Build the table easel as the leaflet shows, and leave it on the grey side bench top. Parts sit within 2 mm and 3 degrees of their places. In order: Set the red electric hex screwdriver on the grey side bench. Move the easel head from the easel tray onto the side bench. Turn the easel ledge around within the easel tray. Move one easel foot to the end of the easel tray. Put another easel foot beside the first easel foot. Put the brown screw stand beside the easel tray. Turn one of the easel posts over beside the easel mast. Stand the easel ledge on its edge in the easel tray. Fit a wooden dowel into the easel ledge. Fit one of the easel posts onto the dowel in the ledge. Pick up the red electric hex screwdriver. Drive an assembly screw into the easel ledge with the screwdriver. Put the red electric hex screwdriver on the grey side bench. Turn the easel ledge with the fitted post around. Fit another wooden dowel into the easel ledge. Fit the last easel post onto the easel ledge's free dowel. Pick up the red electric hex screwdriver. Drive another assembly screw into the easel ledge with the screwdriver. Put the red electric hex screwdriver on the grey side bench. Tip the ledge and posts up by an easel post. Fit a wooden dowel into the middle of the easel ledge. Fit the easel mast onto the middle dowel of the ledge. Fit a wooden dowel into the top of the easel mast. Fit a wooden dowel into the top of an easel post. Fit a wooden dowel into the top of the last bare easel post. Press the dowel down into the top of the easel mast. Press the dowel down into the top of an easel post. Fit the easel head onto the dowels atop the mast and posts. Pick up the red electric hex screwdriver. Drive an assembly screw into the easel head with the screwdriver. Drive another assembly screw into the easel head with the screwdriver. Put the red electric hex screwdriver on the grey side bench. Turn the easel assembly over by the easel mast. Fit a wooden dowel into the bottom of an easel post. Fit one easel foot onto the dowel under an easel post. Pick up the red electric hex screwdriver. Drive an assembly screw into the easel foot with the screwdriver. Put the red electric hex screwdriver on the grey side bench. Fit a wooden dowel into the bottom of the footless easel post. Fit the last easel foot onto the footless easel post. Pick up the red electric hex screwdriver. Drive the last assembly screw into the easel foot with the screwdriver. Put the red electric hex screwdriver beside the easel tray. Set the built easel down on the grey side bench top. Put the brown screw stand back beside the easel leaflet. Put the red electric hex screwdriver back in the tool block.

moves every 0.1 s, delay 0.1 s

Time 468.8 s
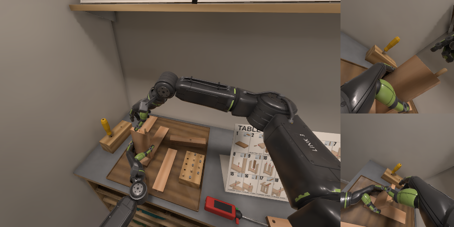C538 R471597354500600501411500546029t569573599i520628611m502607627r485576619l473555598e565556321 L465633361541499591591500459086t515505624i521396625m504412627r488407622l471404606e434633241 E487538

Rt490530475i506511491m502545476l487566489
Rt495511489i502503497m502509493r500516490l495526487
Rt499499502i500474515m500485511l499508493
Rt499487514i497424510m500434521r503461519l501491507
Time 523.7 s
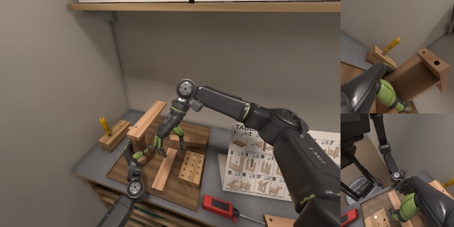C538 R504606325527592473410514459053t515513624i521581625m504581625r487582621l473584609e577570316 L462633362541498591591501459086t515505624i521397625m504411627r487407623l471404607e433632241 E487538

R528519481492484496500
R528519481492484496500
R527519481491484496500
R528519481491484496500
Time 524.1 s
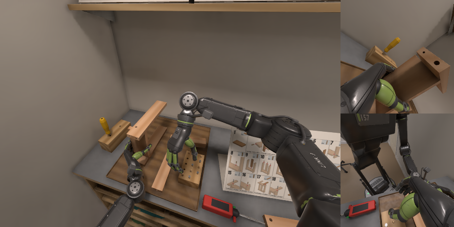C538 R517614317539587470423512437053t515513624i521581625m504581625r487582621l473584609e580575314 L462633362541498591591501459086t515505624i521397625m504411627r487407623l471404607e433632241 E487538

R528519481492483496500e505507496
R528519481492483496500e506501497
R527518481492484496500e505496499
R527518481492484496500e504493500
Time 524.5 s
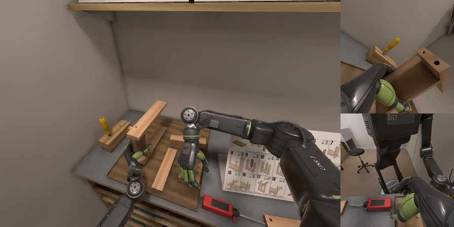C538 R530623309551581470443507418053t515513624i521581625m504581625r487582621l473584609e583576313 L462633362541498591591501459086t516505624i521397625m504411627r487407623l471404607e433632241 E487538

R528518481492484497500e502493501
R528518481493484497500e502493501
R526518481493485497500e499493502
R524516483493486497500e497493503 Lt498447497l501507503
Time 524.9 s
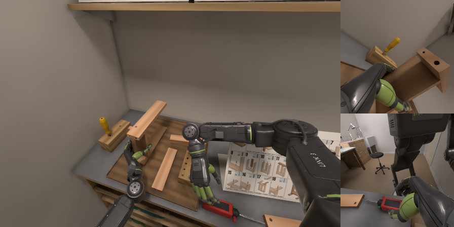C538 R543631301562575475464499407053t515513624i521581625m504581625r487582621l473584609e584572313 L462633362541498591591501459086t515505624i521397625m504411627r487407623l471404607e433632241 E487538

R519513486494489497500e497497502
R514509490496492498500e496499502
R509505493498495499500e497497502
R505503496499497500500e497497502
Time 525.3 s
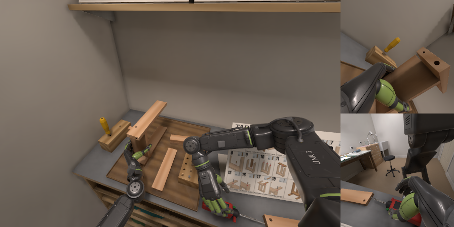C538 R550636297567571479477493403053t515513624i521581625m504581625r487582621l473584609e583571314 L462633362541498591591501459086t515505624i521397625m504411627r487407623l471404607e433632241 E487538

hold
R500499498
hold
hold
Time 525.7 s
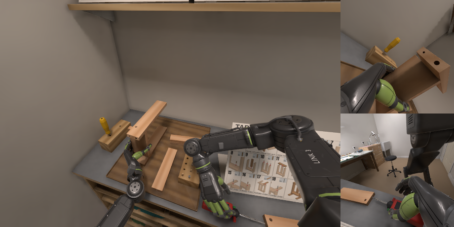C538 R550636296567571479478493403053t515513624i521581625m504581625r487582621l473584609e583570314 L462633362541498591591501459086t515505624i521397625m504411627r487407623l471404607e433632241 E487538

hold
R497508499500501499500
R495518499500502499500
R495523499500502500500
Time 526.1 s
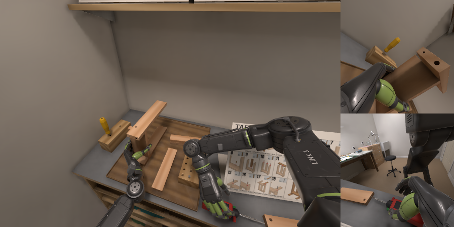C538 R549640296567571478476493403053t515513624i521581625m504581625r487582621l473584609e581573314 L462633362541498591591501459086t515505624i521397625m504411627r487407623l471404607e433632241 E487538

R496523499500502500500
R498520499
R499516499
R499511499
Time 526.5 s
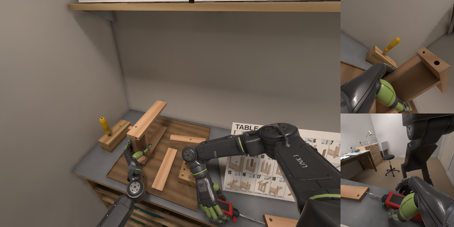C538 R548649296567570476474492404053t515513624i521581625m504581625r487582621l473584609e578579314 L462633362541498591591501459086t515505624i521397625m504411627r487407623l471404607e433632241 E487538

R500506499
R500502499
hold
hold
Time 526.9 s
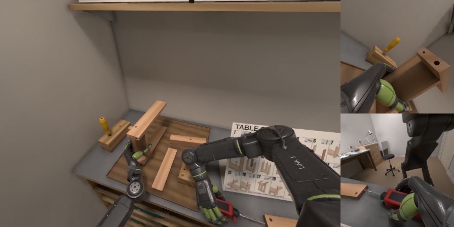C538 R548651296567570477474493404053t515513624i521581625m504581625r487582621l473584609e578580314 L462633362541498591591501459086t515505624i521397625m504411627r487407623l471404607e433632241 E487538

Rt500505500i500495500m500495500r500495500l500496500
hold
Rt500505500i500495500m500495500r500495500l500496500
Rt500504500i500495500m500495500r500495500l500496500
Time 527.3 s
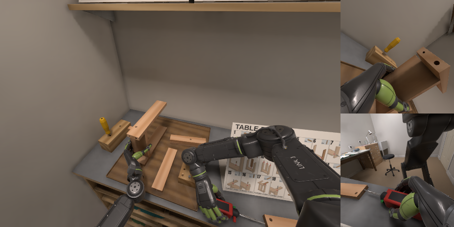C538 R548651296567571477474493404043t515518624i521576625m504576625r487577621l473579609e578580314 L462633362541498591591501459086t515505624i521397625m504411627r487407623l471404607e433632241 E487538

Ri500495500m500495500r500495500l500496500
Rt500499500i500499500m500496500r500495500l500496500 Ll499508503
Rt500499500m500501500r500494500l500495500
Rt501516497i500492498m500497499l500495500
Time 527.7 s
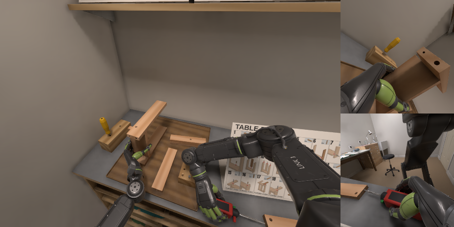C538 R548651296567571477474492404041t515517624i521574625m504573625r487570622l473574609e578580314 L462633362541498591591501459086t515505624i521397625m504411627r487407623l471404607e433632241 E487538

Rt503532491i499483496m500492498 Ll500507503
Rt504541485i499477494m501489497r501494498
Rr501493498l499498500
Rt504540484i500476493m501488496l499497500
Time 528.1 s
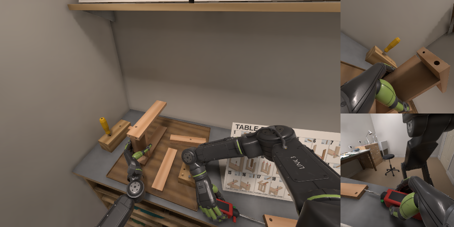C538 R548651296567571477474492404036t515521624i520573625m504572625r488570622l473571609e578580314 L462633362541498591591501459086t515505624i521397625m504411627r487407623l471404607e433632241 E487538

hold
hold
hold
hold
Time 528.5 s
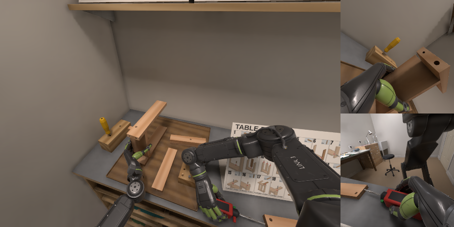C538 R548651296567571477474492404036t516521624i521573625m504572625r488570622l474570609e578580314 L462633362541498591591501459086t515505624i521397625m504411627r487407623l471404607e433632241 E487538

R500489499e501492502
R500479499e505486502
R499471499e507483502
R498466500501501501500
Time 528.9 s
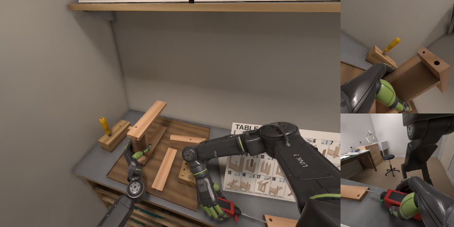C538 R548644296567571477474493404036t516521624i521573625m504572625r488570622l472569609e580575314 L462633362541498591591501459086t515505624i521397625m504411627r487407623l471404607e433632241 E487538

R497464502502501504500
R496464504504501508500
R496463506506501512500
R496462507507502514500
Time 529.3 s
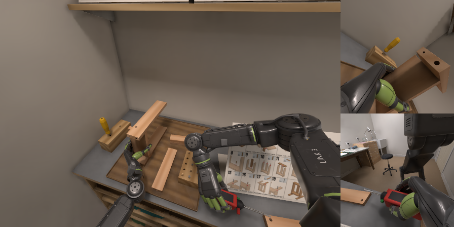C538 R547629298558579481474496404036t516521624i521573625m504572625r488570622l472569609e588566312 L462633362541498591591501459086t515505624i521397625m504412627r487407623l471404607e433632241 E487538

R495463509507502516500e523476489
R494466509507502516500
R494470509508502515500
R494473510508502515500 Lt497447497l501507503
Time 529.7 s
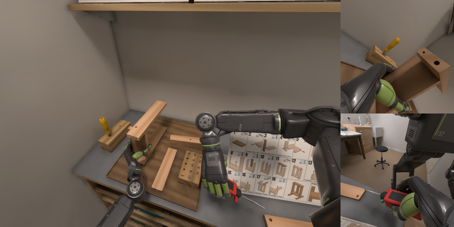C538 R544615303537592489472500404036t516521624i521573625m504572625r488570622l472569609e597557307 L462633362541498591591501459086t515505624i521397625m504412627r487407623l471404607e433632241 E487538

R493476511508502516500
R493479512508502517500
R492482512508502516500t502540484
R492484512508502516500
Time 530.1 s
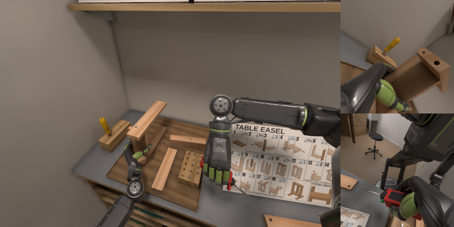C538 R540607309512599500468504405036t516521624i521573625m504572625r488570622l472569609e605555301 L462633362541498591591501459086t515505624i521397625m504411627r487407623l471404607e433632241 E487538

R492486513508502516500
R492488513508502516500
R491490513508502516500
R491490513508502517500
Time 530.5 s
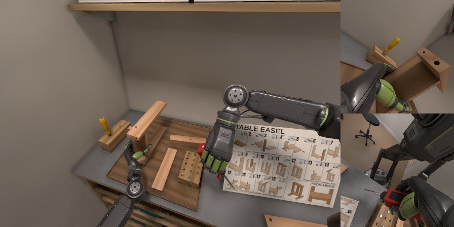C538 R536602316488598512464507407036t516521624i521573625m504572625r488570622l472569609e610555295 L462633362541498591591501459086t515505624i521397625m504411627r487407623l471404607e433632241 E487538

R491489513508502517500
R491490513508502516500
R492492514508502516500
R492495514508502516500e509502489
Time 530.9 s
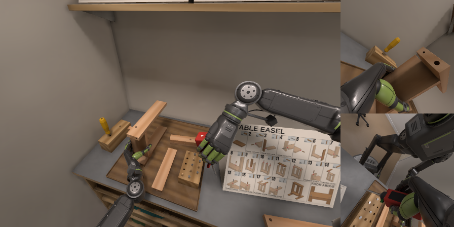C538 R531599323464590524459508409036t516521624i521573625m505572625r488570622l472569609e614557290 L462633362541498591591501459086t515505624i521397625m504411627r487407623l471404607e433632241 E487538

R493500515508502516500e508503489
R494504517508502516500e506506491
R496508515507502513500e505508492
R497508513506501510500e503505496
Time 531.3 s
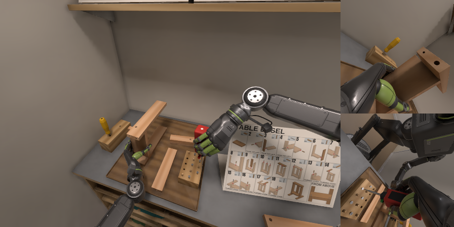C538 R528600330446577535454508411036t516521624i521573625m505572625r488570622l472569609e617559286 L462633362541498591591501459086t515505624i521397625m504411627r487407623l471404607e433632241 E487538

R498506508504501507500
R499503504502501504500
hold
hold
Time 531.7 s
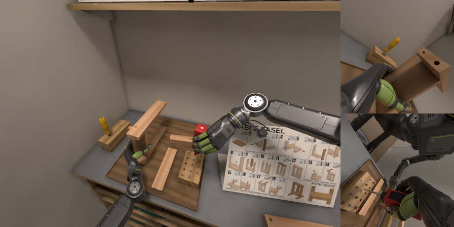C538 R527602333441571538453508412036t516521624i521573625m505572625r488570622l472569609e617559285 L462632362541498591591501459086t515505624i521397625m504411627r487407623l471404607e432632241 E487538

Ll499508503
Rt501540484m500488496
hold
Ll500507502
hold
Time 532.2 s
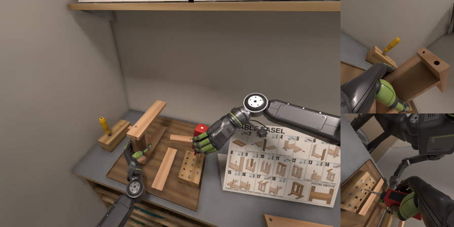C538 R527602333441571538453508412036t516521624i521573625m504572625r488570622l472569609e617559285 L462632362541498591591501459086t515505624i521397625m504411627r487407623l471404607e432632241 E487538

Ll500505502
hold
hold
R499498499 Ll499508503
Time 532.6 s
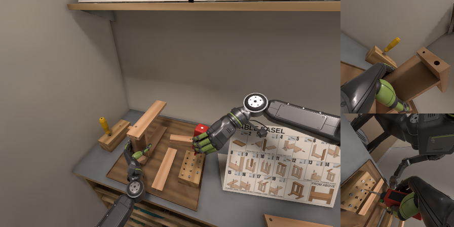C538 R527602333441571538453508412036t516521624i521573625m504572625r488570622l472569609e617559285 L462632362541498591591501459086t515505624i521397625m504411627r487407623l471404607e432632241 E487538

R498498499
hold
Ll500507503
Lt496447497l500506502
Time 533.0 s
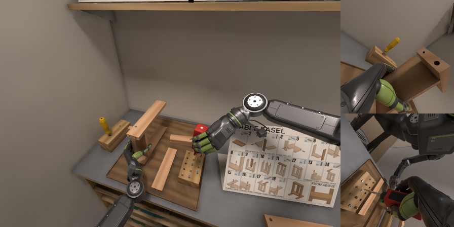C538 R527602334441571538453508412036t516521624i521573625m504572625r488570622l472569609e617559286 L462632362541498591591501459086t515505624i521397625m504412627r487407623l471404607e432632241 E487538

hold
hold
Ll500504502
hold
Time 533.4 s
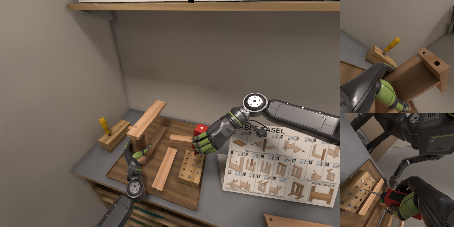C538 R527602333441571538453508412036t516521624i521573625m504572625r488570622l472569609e617559286 L462632362541498591591501459086t514505624i521397625m504411627r487407623l471404607e432632241 E487538

R496502501501499500500t500540484l501499500
R492507504 Lt497447497l500507503
R492507504l501497500
R495504502
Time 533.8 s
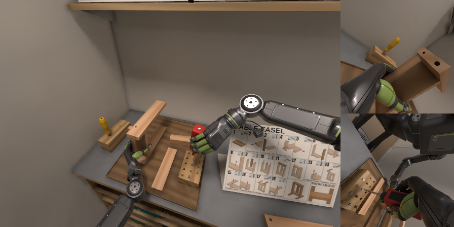C538 R525605335441571538454509412036t515521624i521573625m504572625r488570622l473568609e615560288 L462632362541498591591501459086t515505624i521397625m504411627r487407623l471403607e433632241 E487538

R498501500
Rl500499499
hold
hold
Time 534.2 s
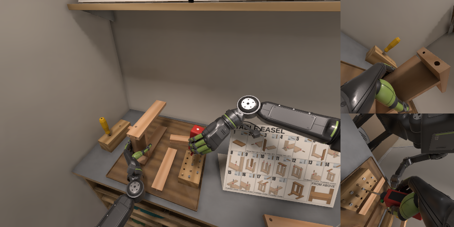C538 R524605336441571538454509412036t515521624i521573625m504571625r488570622l473568609e615561289 L462632362541498591591501459086t515505624i521397625m504411627r487407623l471404607e433632241 E487538

hold
R499499498
R500500498
hold
R499500499 Lt498447497l500508503
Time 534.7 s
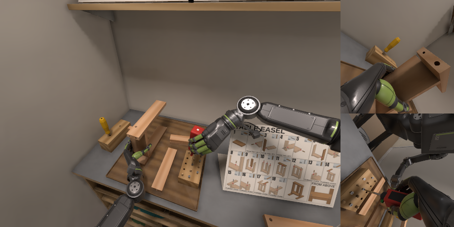C538 R524606335441571538454509412036t515521624i521573625m504572625r488570622l473568609e615561289 L462632362541498591591501459086t515505624i521397625m504411627r487407623l471404607e433632241 E487538

R499501499
R499501499
R500500499
R500501498
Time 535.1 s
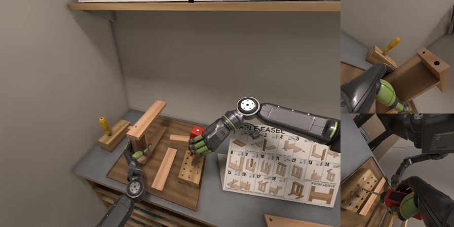C538 R524607336441571538454509412036t515521624i521573625m504572625r488570622l473568609e615561289 L462632362541498591591501459086t515505624i521397625m504411627r487407623l471404607e433632241 E487538

hold
hold
hold
R499496500499500499500
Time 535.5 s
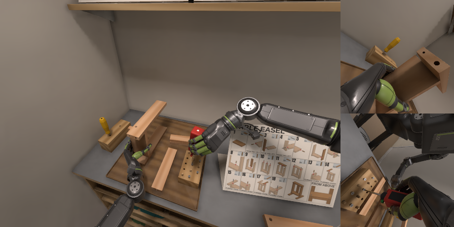C538 R524607335441571538454509412036t515521624i521573625m504571625r488570622l473568609e615561289 L462632362541498591591501459086t515505624i521397625m504411627r487407623l471404607e433632241 E487538

R499491500
R498487500500500499500
R499485499
R499484499
